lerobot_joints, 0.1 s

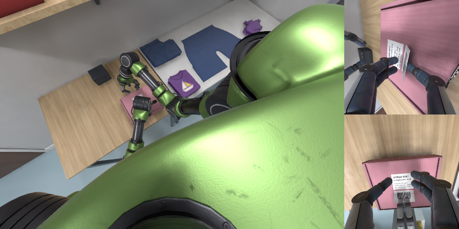R joints -14 21 93 39 -100 116, 566 -34 936, 0 -1 -100, -1 -100 1, 39, tips 0 -29 146, 12 27 147, -12 28 147. L joints -44 0 110 -3 -107 45, 455 -33 890, 69 3 -72, -72 -3 -69, 16, tips 0 17 145, 12 -16 146, -12 -16 146. Torso joints 653. Base. Camera 77 -29 1629, 26 -18 -95, -56 -83 0
{"right_j1.pos": -13.7, "right_j2.pos": 20.9, "right_j3.pos": 93.0, "right_j4.pos": 38.7, "right_j5.pos": -99.5, "right_j6.pos": 115.8, "right_grip.pos": 31, "right_thumb_x.pos": 0.0, "right_thumb_y.pos": -28.7, "right_thumb_z.pos": 145.8, "right_index_x.pos": 11.5, "right_index_y.pos": 27.5, "right_index_z.pos": 146.9, "right_middle_x.pos": -11.5, "right_middle_y.pos": 27.8, "right_middle_z.pos": 146.8, "left_j1.pos": -43.8, "left_j2.pos": -0.1, "left_j3.pos": 110.0, "left_j4.pos": -3.0, "left_j5.pos": -107.0, "left_j6.pos": 45.2, "left_grip.pos": 13, "left_thumb_x.pos": 0.0, "left_thumb_y.pos": 17.1, "left_thumb_z.pos": 145.4, "left_index_x.pos": 11.5, "left_index_y.pos": -15.8, "left_index_z.pos": 146.4, "left_middle_x.pos": -11.5, "left_middle_y.pos": -15.9, "left_middle_z.pos": 146.1, "t1.pos": 652.6, "forward.pos": 0.0, "left.pos": 0.0, "turn_left.pos": 0.0}

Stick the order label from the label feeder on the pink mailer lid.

{"right_j1.pos": -13.7, "right_j2.pos": 20.9, "right_j3.pos": 93.0, "right_j4.pos": 38.7, "right_j5.pos": -99.5, "right_j6.pos": 115.8, "right_grip.pos": 31, "right_thumb_x.pos": 0.0, "right_thumb_y.pos": -28.7, "right_thumb_z.pos": 145.7, "right_index_x.pos": 11.5, "right_index_y.pos": 27.6, "right_index_z.pos": 146.8, "right_middle_x.pos": -11.5, "right_middle_y.pos": 27.9, "right_middle_z.pos": 146.8, "left_j1.pos": -43.8, "left_j2.pos": -0.1, "left_j3.pos": 110.0, "left_j4.pos": -3.0, "left_j5.pos": -107.1, "left_j6.pos": 45.2, "left_grip.pos": 13, "left_thumb_x.pos": 0.0, "left_thumb_y.pos": 16.3, "left_thumb_z.pos": 145.2, "left_index_x.pos": 11.5, "left_index_y.pos": -16.2, "left_index_z.pos": 146.4, "left_middle_x.pos": -11.5, "left_middle_y.pos": -16.1, "left_middle_z.pos": 146.0, "t1.pos": 652.6, "forward.pos": 0.0, "left.pos": 0.1, "turn_left.pos": 0.0}
